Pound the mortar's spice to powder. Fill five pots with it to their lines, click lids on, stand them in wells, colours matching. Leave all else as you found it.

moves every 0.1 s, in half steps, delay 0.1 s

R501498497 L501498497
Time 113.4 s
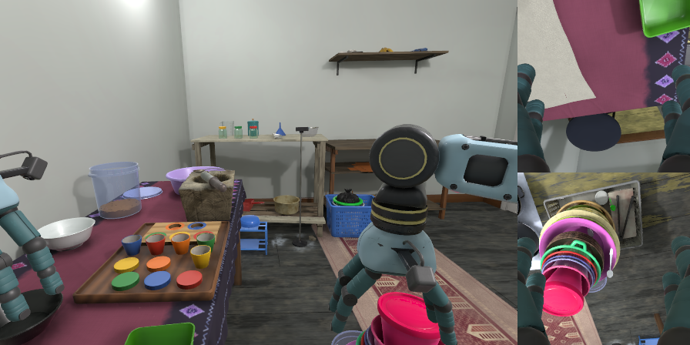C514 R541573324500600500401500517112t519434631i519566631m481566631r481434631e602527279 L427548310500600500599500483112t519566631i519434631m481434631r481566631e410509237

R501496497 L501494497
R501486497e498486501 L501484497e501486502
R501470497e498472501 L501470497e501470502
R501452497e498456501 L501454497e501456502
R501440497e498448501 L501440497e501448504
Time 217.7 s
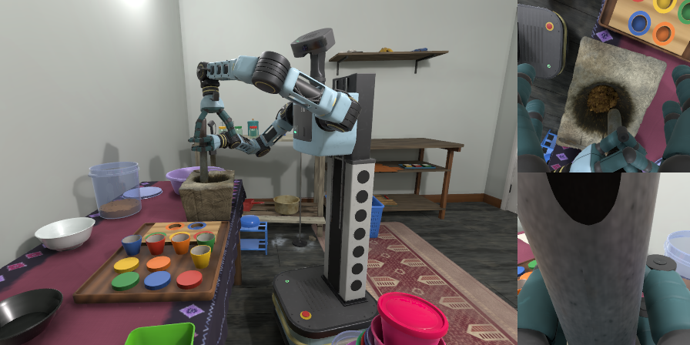C514 R431534510432503426426500568000t519512614i519483584m481480581r481511604e500551618 L459523492508598480407500464112t519566631i519434631m481434631r481566631e510478449

Rm500499506r500508488
Ri500496501
Rm500498505
R502556493503500497500m500497504
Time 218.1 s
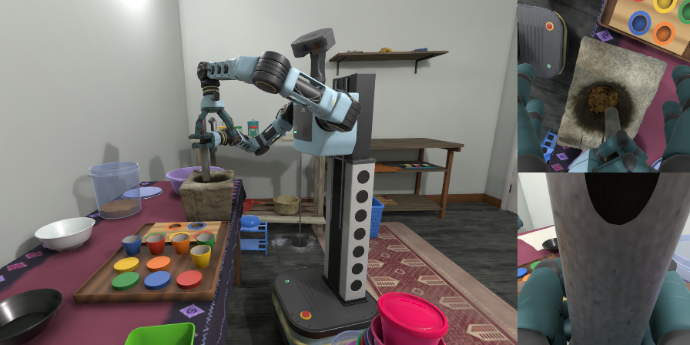C514 R431533510433503426426500567000t519512614i519483584m481480581r481511604e500550618 L459523492508598480407500464112t519566631i519434631m481434631r481566631e510478449

R498688480m500497503
R505694471
R521514468m500496502e496514474
R534412470i500495501e453468498
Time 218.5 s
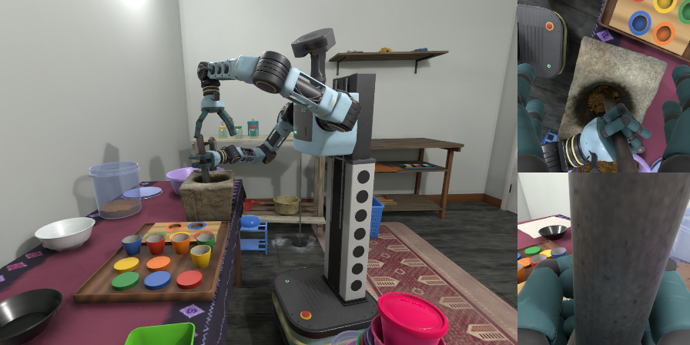C514 R431554507433503426426500567000t519512614i519483584m481480580r481511604e509562612 L460523492507598480407500464112t519566631i519434631m481434631r481566631e510478449

R537524471i500494499r500508488e515518481
R544600480e555544476
R544476494i500495501e497496505
R547404504i500494500e463462529
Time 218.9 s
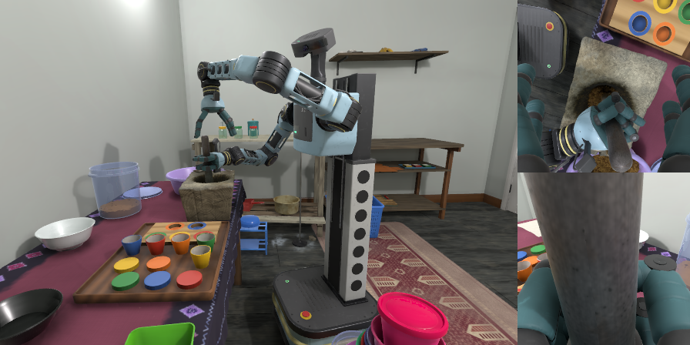C514 R437554504432504427426500568000t519512614i519483584m481480580r481511604e511564610 L460522492507598480407500464112t519566631i519434631m481434631r481566631e510478449

R541522510500500500500i500494499m500498504e534510514
R543598518m500497504e571530511
R534470527i500495501e499480536
R530400534i500496501e456444554
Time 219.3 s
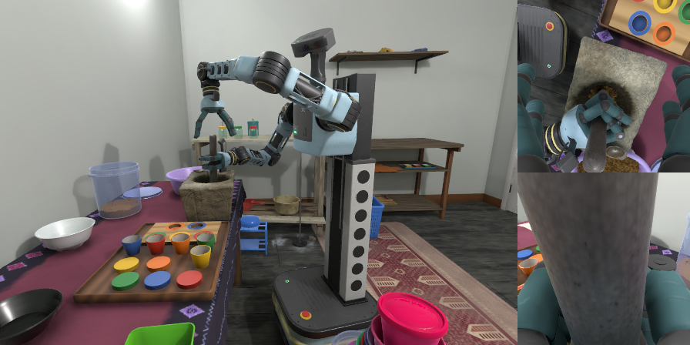C514 R443554506432503427427501568000t519512614i519483584m481480581r481511604e515564614 L460522492507598480407500464112t519566631i519434631m481434631r481566631e510478449

R516510537m500497503e522490535
R514608537e569518520
R502500537e500472538
R495388535m500496503e432420556
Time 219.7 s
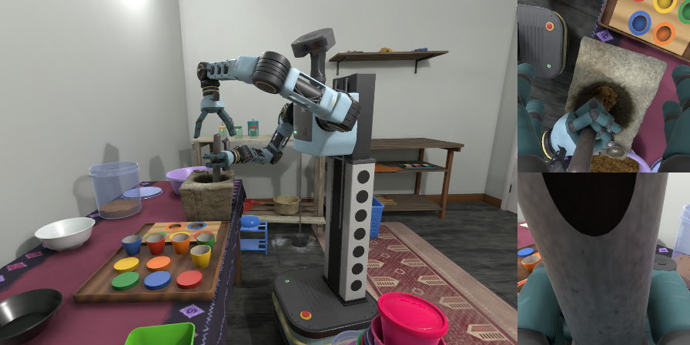C514 R445555512432503426426501568000t519512614i519483584m481480581r481510604e519562619 L460522492507598481407500464112t519566631i519434631m481434631r481566631e510478449

R479480534e479468534
R480608530e545522496
R477550520e505496509
R476386512506500498500e417418531
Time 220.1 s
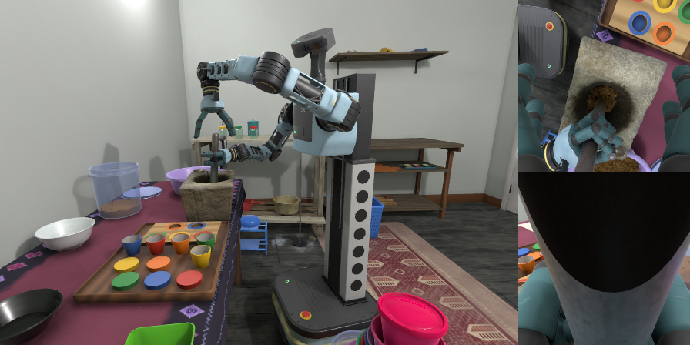C514 R440555517432501426426501568000t519512614i519483584m481479581r481509605e518560622 L460522492507598480407500464112t519566631i519434631m481434631r481566631e510478449

R466436507i500494499m500497503r500509488e431444522
R463588502e506524473
R472586490i500495500m500498504r500508488e504524473
R479422480i500495501m500498505e432452497
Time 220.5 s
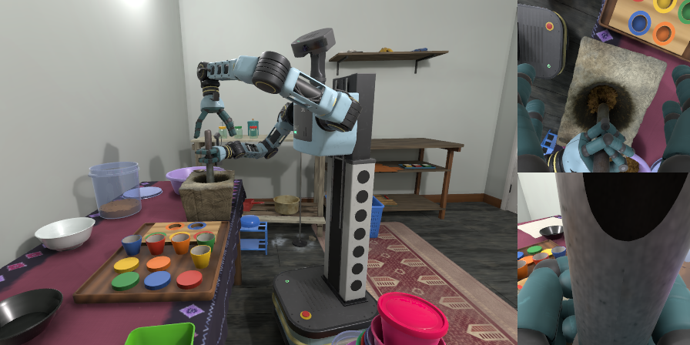C514 R434556517432502426426501568000t519512614i519483584m481479581r481509605e514559620 L460523492507598480407500464112t519566631i519434631m481434631r481566631e510478449

R485408473i500494499m500499506
R481556466
R495594464m500499506
R506438460i500495501e453480477
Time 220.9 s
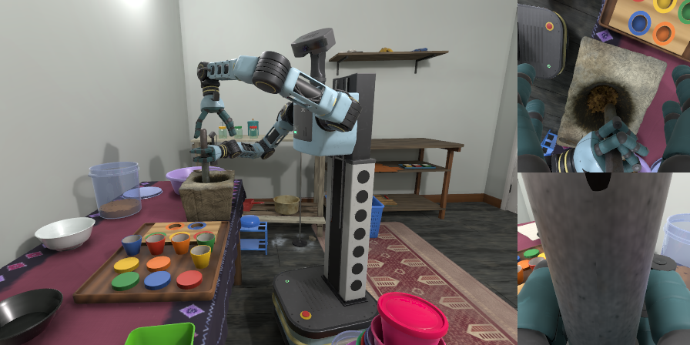C514 R430555512432503427427500568000t519512614i519483584m481479581r481510604e510560616 L460523492507598480407500464112t519566631i519434631m481434631r481566631e510478449

R517412461i500494500m500500507e446468490
R518552458i500494499e519536456
R531592465r500508488e536546463
R538438475i500495501r500508488e470482493
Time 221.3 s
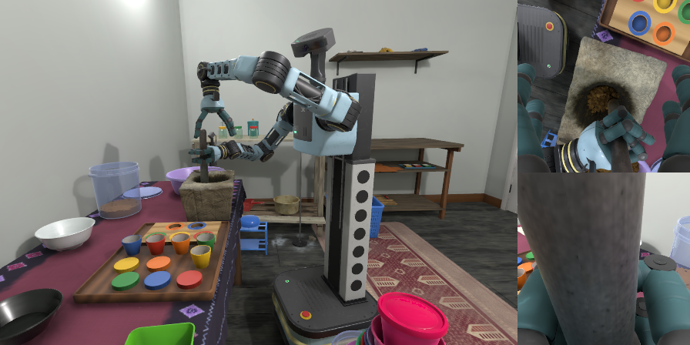C514 R432554506432503426426500568000t519512614i519483584m481480580r481510604e509562611 L460523492507598480407500464112t519566631i519434631m481434631r481566631e510478449

R543418484i500494499m500499506r500508488e464470512
R542554487e546532487
R547592497m500498505r500508488e560538497
R545436511i500495501m500498504e483474524
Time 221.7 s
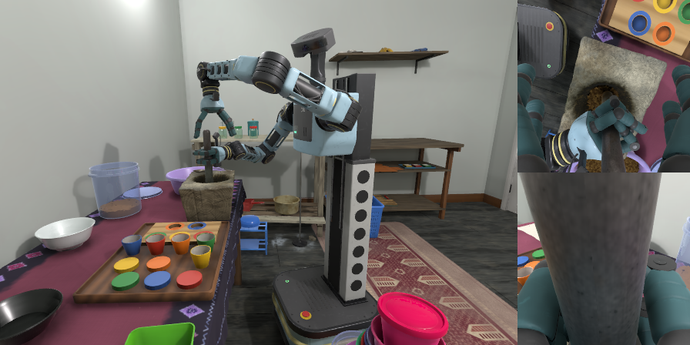C514 R438555503432503427426500568000t519512614i519483584m481480580r481511603e512564610 L460523492508598480407500464112t519566631i519434631m481434631r481566631e510478449

R543414522i500494500m500497504e470458543
R535558524500500500500e552516519
R533588529503500497500i500495501
R520434536i500496501m500497503
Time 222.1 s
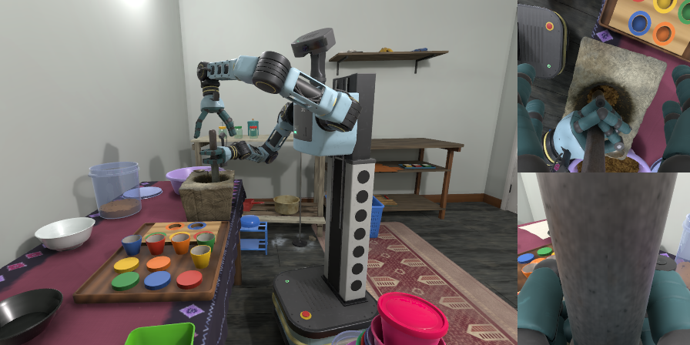C514 R443555507432503427427500568000t519512614i519483584m481480581r481511604e516564615 L460523492508598480407500464112t519566631i519434631m481434631r481566631e510478449

R513406540e458438558
R498546540502498499500m500496503e535498524
R497606537e558516517
R489472531m500496502e476456537
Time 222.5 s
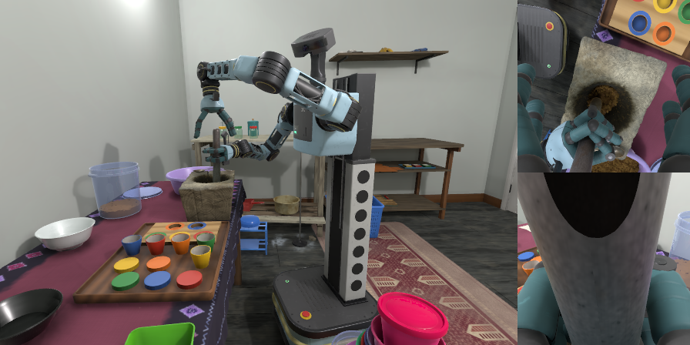C514 R443554513432502426426501568000t519512614i519483584m481480581r481510604e518561620 L460523492508598480407500464112t519566631i519434631m481434631r481566631e510478449

R483392526m500496502e424414550
R471504526m500496503r500509488e479476519
R473618519m500497503r500508488e537530484
R473538509e491498497
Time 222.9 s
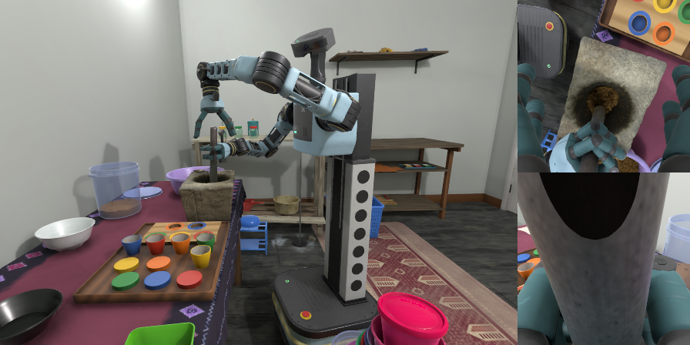C514 R439553517432502426426501568000t519512614i519483584m481479581r481510604e515558623 L459523492508598480407500464112t519566631i519434631m481434631r481566631e510478449

R477372499i500495501m500497504e412420520
R482320495506500498500i500494499m500498505r500509488e397402527
R495358497m500499506e423418521
Ri500494500e463454510
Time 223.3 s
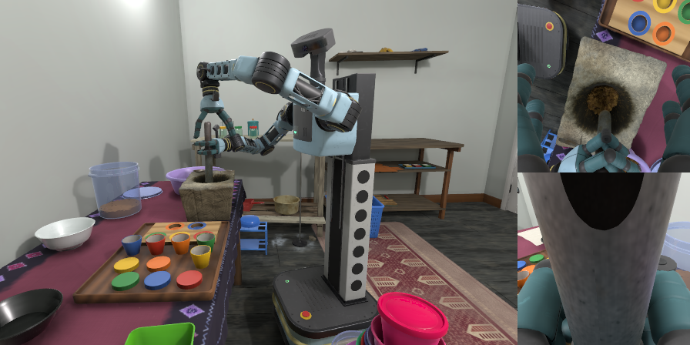C514 R434536517432503427427501568000t519512614i519483584m481479581r481509604e505548625 L459523492508598480407500464112t519566631i519434631m481434631r481566631e510478449

R510472499i500495501m500500507
Ri500496501r500508488
Rm500500508
Rr500508488
